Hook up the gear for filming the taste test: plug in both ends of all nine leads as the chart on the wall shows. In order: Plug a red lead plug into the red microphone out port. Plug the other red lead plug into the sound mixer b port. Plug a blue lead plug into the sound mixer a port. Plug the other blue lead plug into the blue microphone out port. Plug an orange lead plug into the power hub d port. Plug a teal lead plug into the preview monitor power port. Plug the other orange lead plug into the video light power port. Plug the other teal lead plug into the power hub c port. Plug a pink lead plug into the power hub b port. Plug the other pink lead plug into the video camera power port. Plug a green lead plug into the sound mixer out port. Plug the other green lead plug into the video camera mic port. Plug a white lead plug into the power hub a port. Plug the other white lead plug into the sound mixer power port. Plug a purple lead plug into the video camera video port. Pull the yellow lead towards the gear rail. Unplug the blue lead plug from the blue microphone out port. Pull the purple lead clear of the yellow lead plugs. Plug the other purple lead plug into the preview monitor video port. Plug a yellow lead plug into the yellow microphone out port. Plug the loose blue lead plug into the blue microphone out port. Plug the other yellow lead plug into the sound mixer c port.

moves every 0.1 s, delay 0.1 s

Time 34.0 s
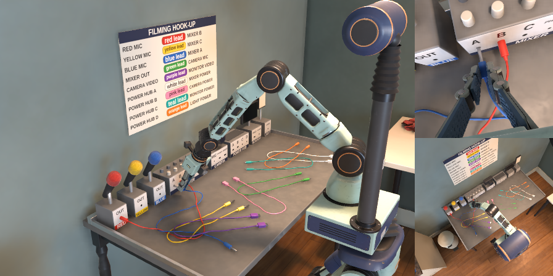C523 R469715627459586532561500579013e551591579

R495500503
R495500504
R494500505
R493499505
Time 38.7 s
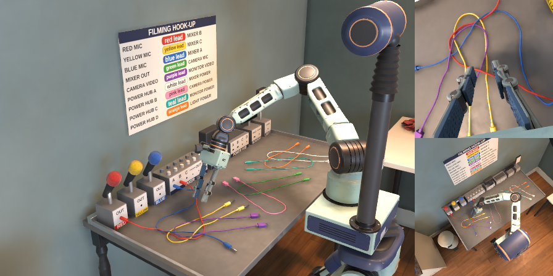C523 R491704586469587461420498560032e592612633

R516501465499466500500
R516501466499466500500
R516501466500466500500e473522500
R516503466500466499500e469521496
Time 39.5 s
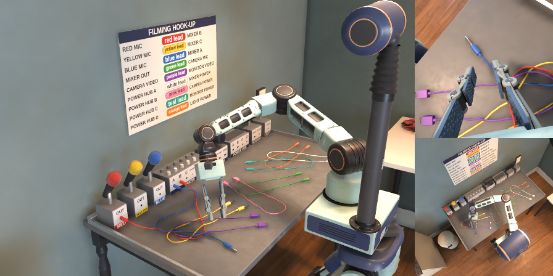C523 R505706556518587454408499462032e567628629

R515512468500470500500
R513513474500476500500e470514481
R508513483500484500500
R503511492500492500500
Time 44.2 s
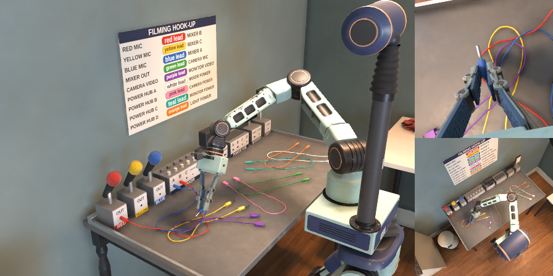C523 R490704573470586460419500559013e586607628

R482500524501534500500e496460469
R482501524501534500500e487457458
R481501524501534500500e479457448
R481501523501534500500
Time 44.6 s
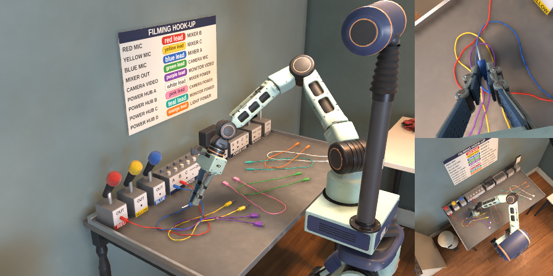C523 R482704584454586480459499591013e582591612

R481502524501535500500
R481503524501534500500e466479436
R481504523501533500500e466490441
R480508524501534500500e463500443
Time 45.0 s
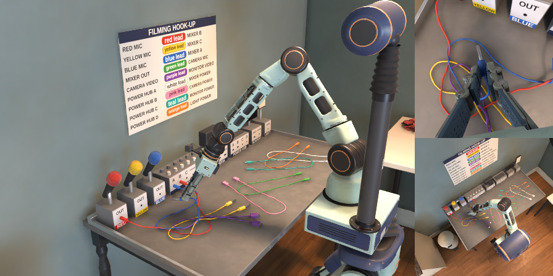C523 R474705594449586503508501600013e568582588

R479510524502534500500
R478512523502530500500
R478514522502525500500
R483514518502517499500
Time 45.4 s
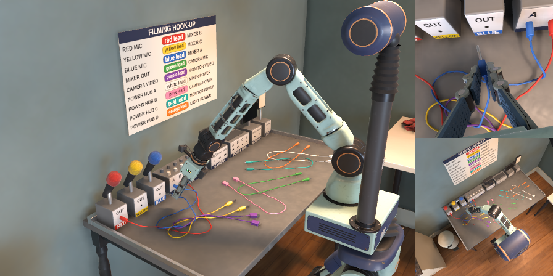C523 R465709603456586525551501586013e553588572

R487512512501508499500
R494507506501503500500
hold
R500500499
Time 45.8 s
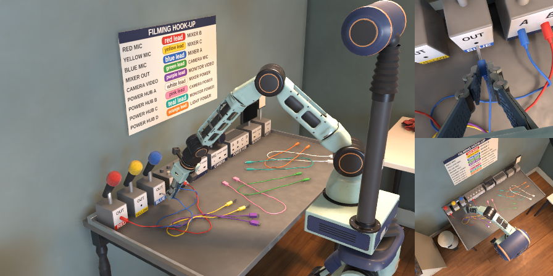C523 R460713608459586531562500579013e548592570

hold
hold
hold
R499501500
R498503501
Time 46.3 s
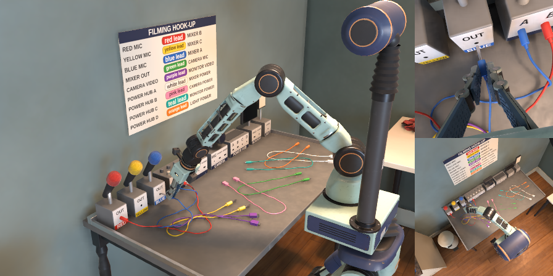C523 R460713608459586532561500579013e548592571

R496504501501500499500
R496503502
R496501502
R496500504
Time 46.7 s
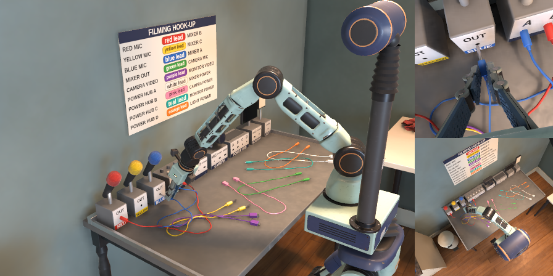C523 R458715608460586532561499579013e547594571

R495500504
R495500503
R496500503
R495500503
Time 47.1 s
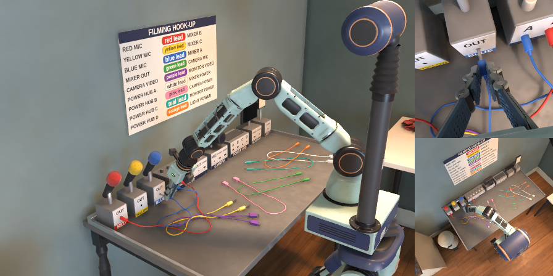C523 R457714610460586532562499579013e546595573

R495500503
R494499504
R494499505
R494499505
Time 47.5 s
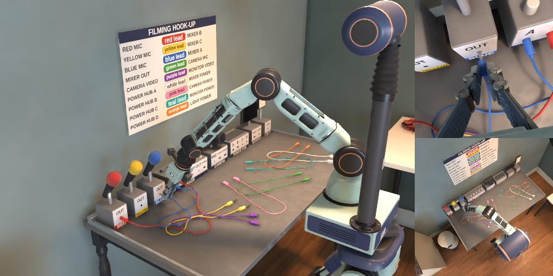C523 R455714611461586532562498579012e546596575

R494499505
R493499506
R492499506
R490499507
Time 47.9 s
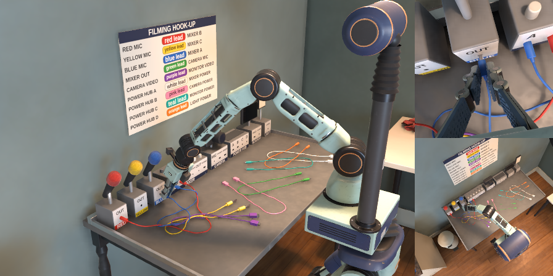C523 R454714612461587532562498579012e545597576

R489499508
R491499507
R491499507
R491499507
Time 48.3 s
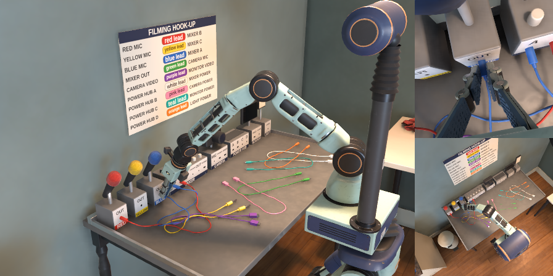C523 R452714613462587532562498579012e544599578

R489499508
R490499508
R492499506
R494500505
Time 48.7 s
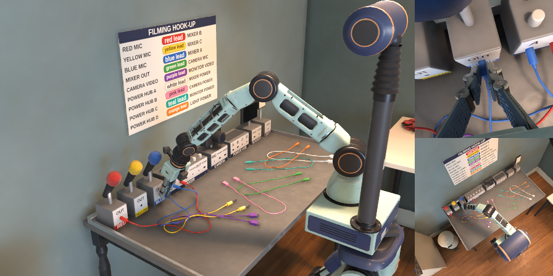C523 R452714613462587531561498579012e545599578

R496500503
R498500502
R500500501
hold
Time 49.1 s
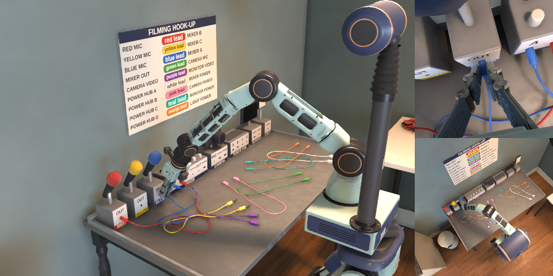C523 R452714613461586532561499579012e545598577

hold
R500500501501501500519
hold
R500500500500500500500
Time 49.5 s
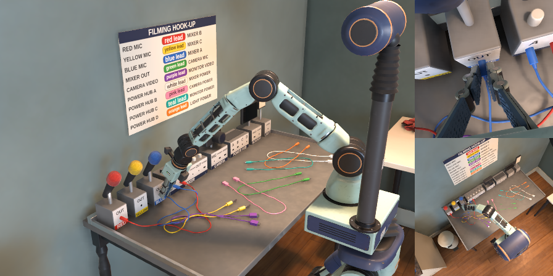C523 R452714613461586533562498579019e544598576

hold
hold
R503494499
R509488500500501500500
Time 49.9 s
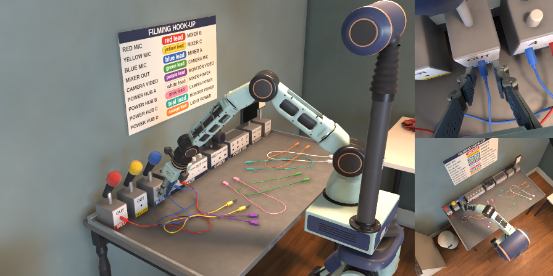C523 R452714613460586533562498579032e545597576

R523483506500504500500
R536483513500508500500
R545487521501511501500
R549493527501513501500
